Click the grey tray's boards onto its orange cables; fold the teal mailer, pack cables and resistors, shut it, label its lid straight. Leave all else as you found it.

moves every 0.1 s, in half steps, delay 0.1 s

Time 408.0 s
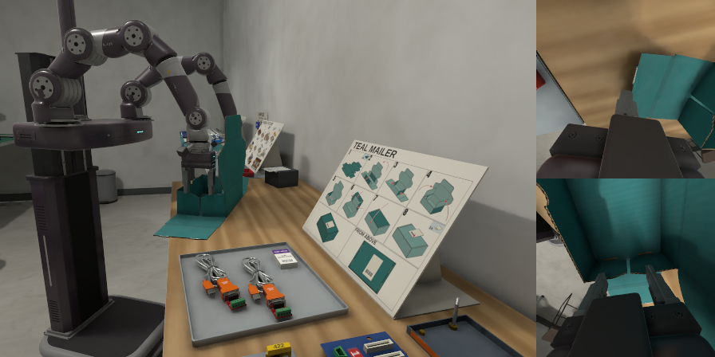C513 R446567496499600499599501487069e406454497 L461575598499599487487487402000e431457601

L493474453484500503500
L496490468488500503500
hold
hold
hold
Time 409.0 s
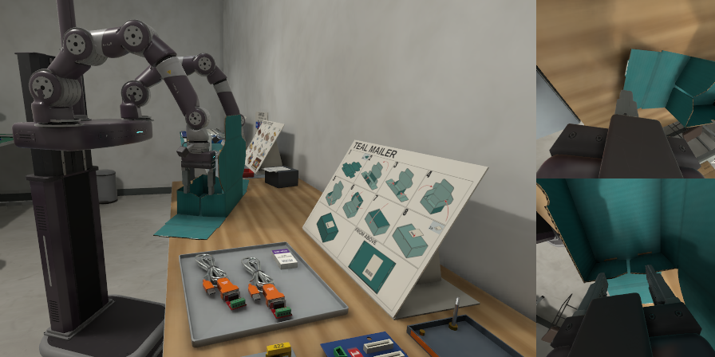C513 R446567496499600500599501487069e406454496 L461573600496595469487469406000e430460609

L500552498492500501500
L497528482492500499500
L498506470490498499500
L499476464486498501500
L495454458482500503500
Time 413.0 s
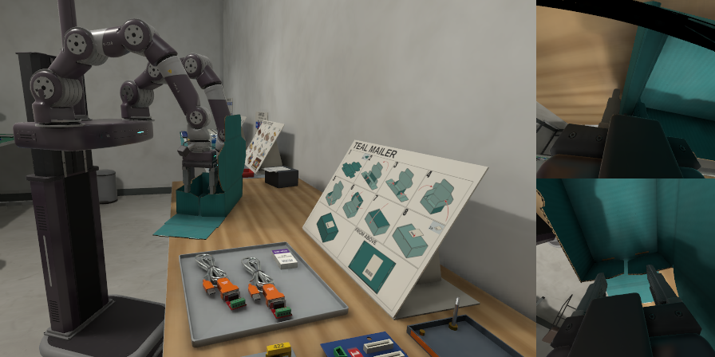C513 R447567496500600500599500486072e405453497 L445580558472596510487506401022e431465565

hold
hold
L498500500504500500490
hold
hold
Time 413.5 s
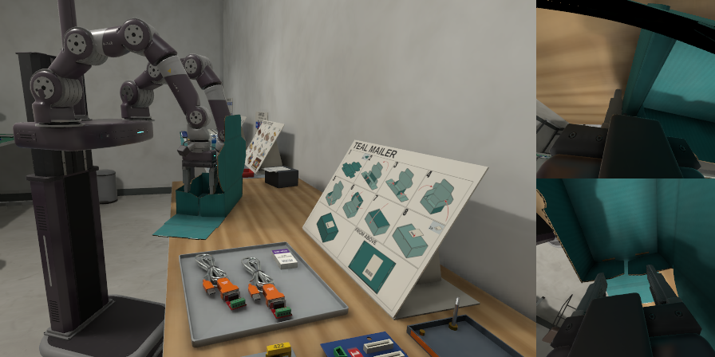C513 R447567496500600500599500486072e405453497 L446580558472595511487507401015e431465564

hold
L496504502
L496508502
L496512500504500500508
L496516498500500500500
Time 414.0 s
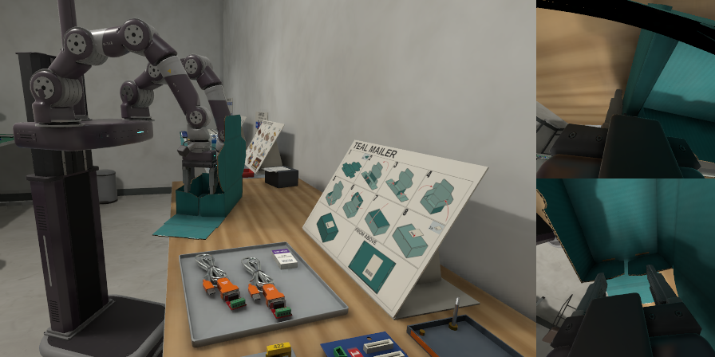C513 R447567496500600500599500486072e405453497 L445581558472595510487506401015e431465565

L496520498500500500500
L496522498
L496524500
L494528500
L492528499
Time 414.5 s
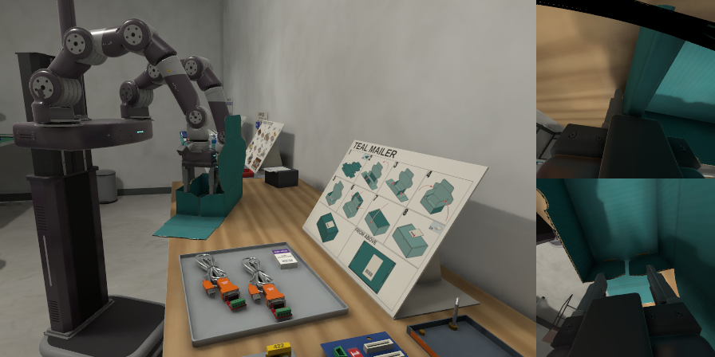C513 R446566496500600500599500486072e405453497 L446583558474596508487504401016e432467565

hold
hold
hold
hold
hold
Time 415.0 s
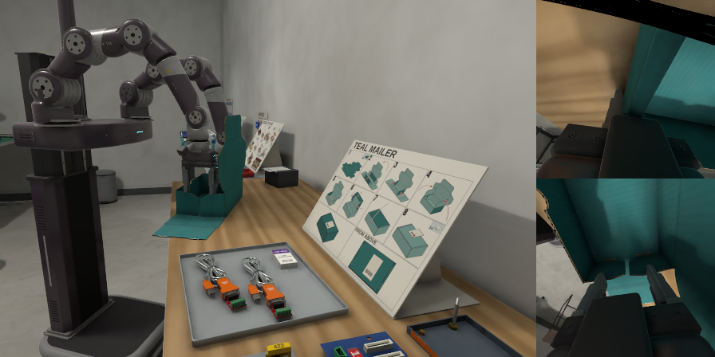C513 R446567496500600500599500486072e405453497 L446583558476597508487504401015e432467565

R504500498
hold
hold
R500502498
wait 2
L490524501
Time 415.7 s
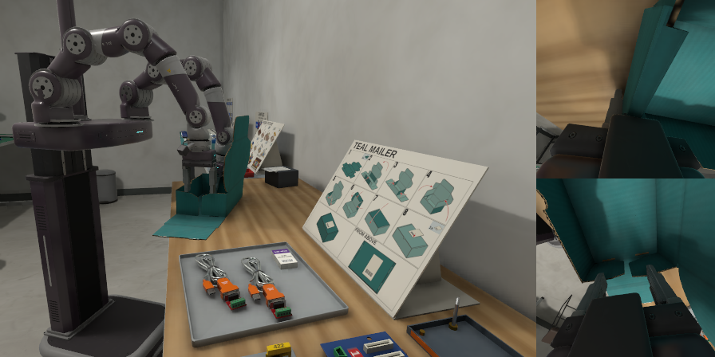C513 R447566496500600500599500486072e405453496 L446583558476597507487504401015e432467565

L490524503
hold
L490524505
L489524507
hold
L489524507
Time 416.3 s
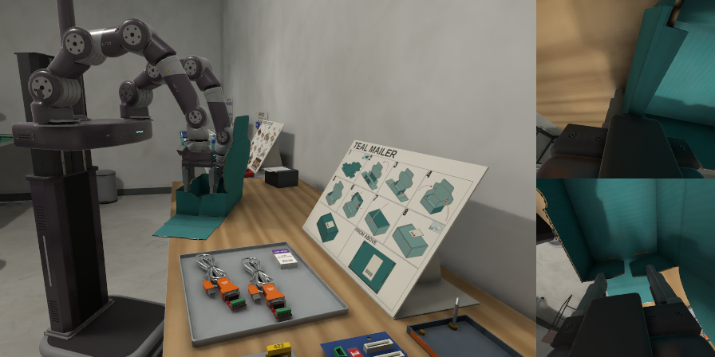C513 R447566496500600500599500486072e405453496 L446583558477597508487505401015e432467565

hold
hold
R502504500
R502508502
R502510502
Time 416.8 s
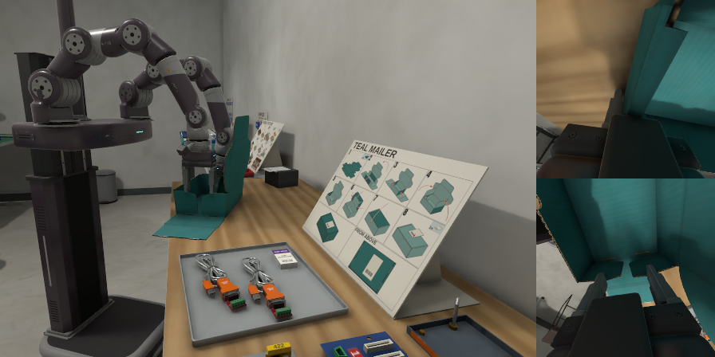C513 R447566496500600500599500486072e405453496 L446584558477597508486505401016e432467565

R502514502 L489522507
R500516500
R500518502 L489524507
hold
hold
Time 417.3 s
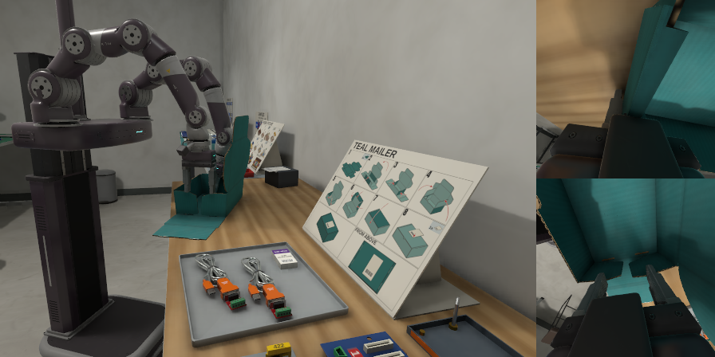C513 R447566496501600500599500486070e405454496 L446584558476597508486505401015e432467565

R500508502 L488516505
R500500502 L486510503
R500488502 L486508503
R500478498500502500488
R496478478500520500500
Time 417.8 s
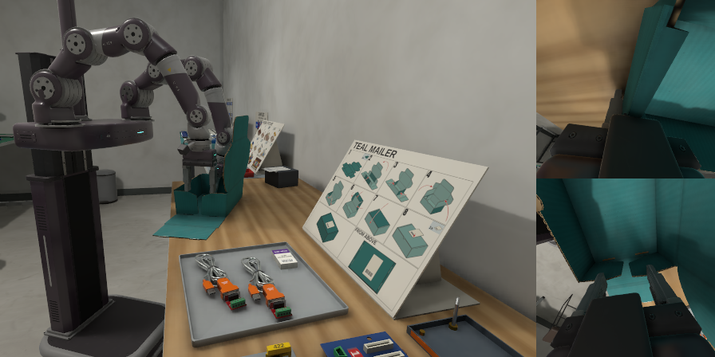C513 R447565496500600500599500486072e405453497 L446584558476597508487505401015e431467565

R489486451500540500466
R486500421500562500500
R483512401500580500481
R481520396498588500500
R481524398498590500491
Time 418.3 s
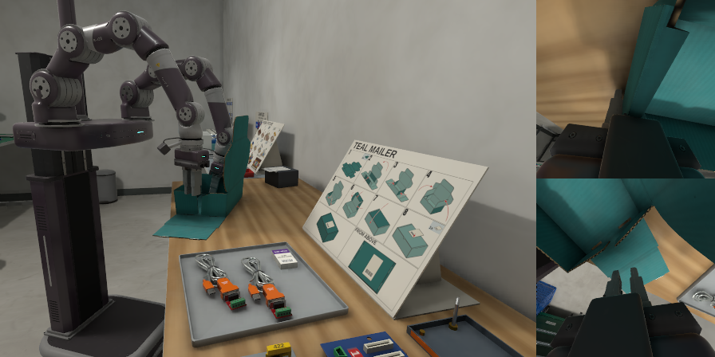C513 R444564478500600501579501439019e403451487 L446584558475597508487505401015e432467565

R485534409498588500500
R488542417498588500496
R487548423498588500500 L490510503503500508500
R489548431498584500495
R492548449498562500500
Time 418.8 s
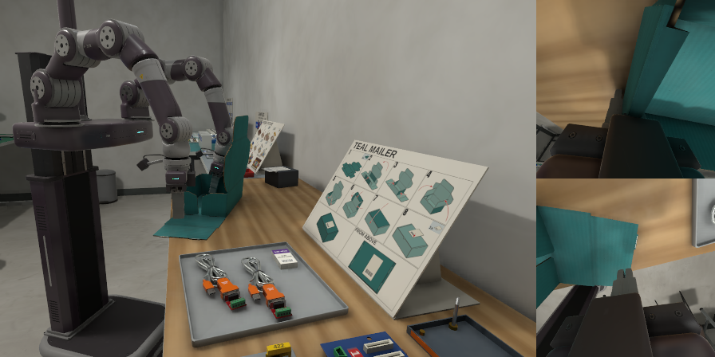C513 R440575455499600501510501401000e403460471 L446583558475597508487505401015e432467565

R494546470498536498500
R497542486
R500532496498504500500
R500522500
R500514502
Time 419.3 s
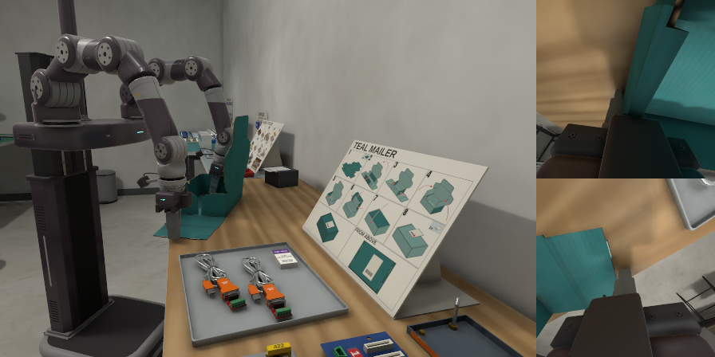C513 R440586448499600500486500401000e404470465 L446583558475597508487504401015e432467565

R500510502
R500508502
hold
hold
R504502498
R510498497500498500500
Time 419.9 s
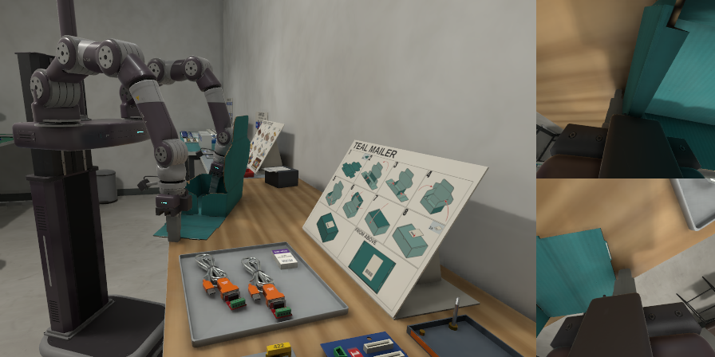C513 R440587448500600500486500401000e404472465 L446583558475596508487504401015e432467565

R510496501
R503498508
R501500510
R499502510
R499500510
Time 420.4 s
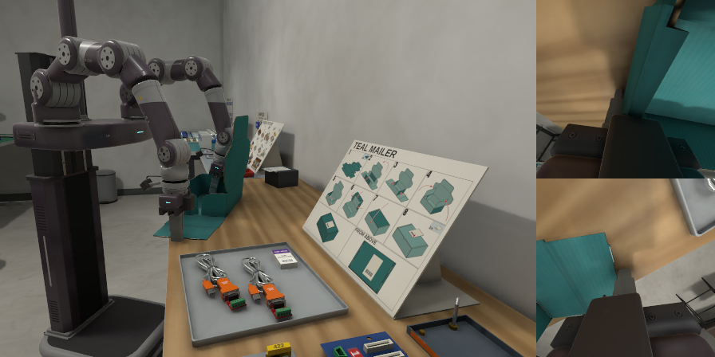C513 R441587449500600500487500401000e405473466 L446583558475596508487504401015e432467565

R499500510
R499502508
R500500506
R500494506504500500500
R500486506508500499500
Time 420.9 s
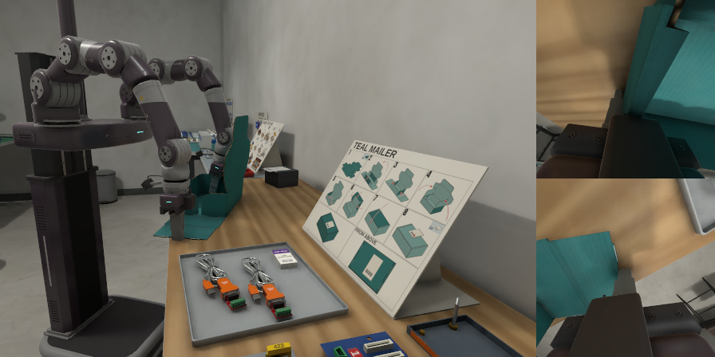C513 R441587451500600500487500401000e405472467 L446583558475596508487504401015e432467565

R499472510512500499500
R501460514514500499500
R502452524516500499500
R502448534520500499500
R503450546522500498500
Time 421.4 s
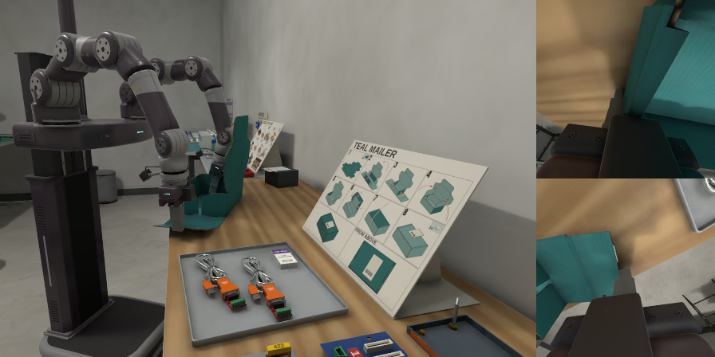C513 R442579452501600510488510401000e403467466 L446583558475596508487504401015e432467565

R504460552520500497500
R505474546516500499500
R502490534514500501500
R501500520
hold
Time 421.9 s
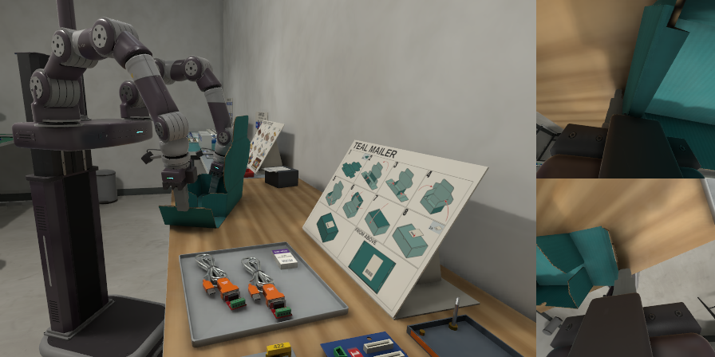C513 R443569462503597524488524404000e401460467 L446583558474596508487504401015e432467565

R499506508
hold
R498508500
R494516466504502500500
R489526435508502499500
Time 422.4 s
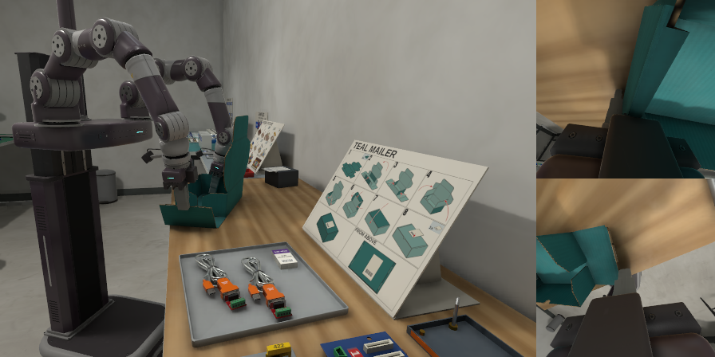C513 R443569462503597525488526404000e401460467 L446583558475596508487504401015e432467565

R488548437512500499500
R493568457514500499500
R497566484510500497500
R498552502508500497500
R501528518508502499500
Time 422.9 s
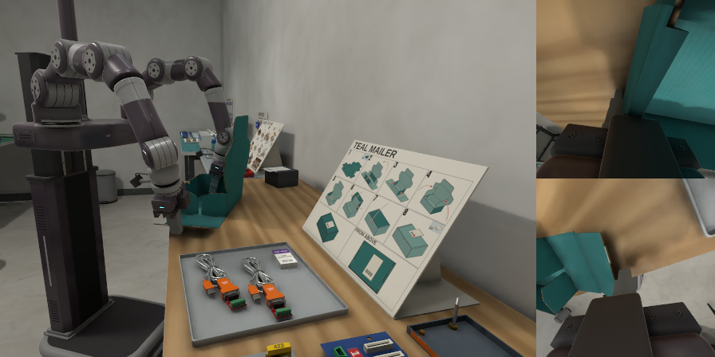C513 R441582450504593535488536407000e401477455 L446583558475596508487504401015e432467565

R504506530510502499500
R505476538515502493500
R505454542519502491500
R504448552514502495500
R506456561508500501510
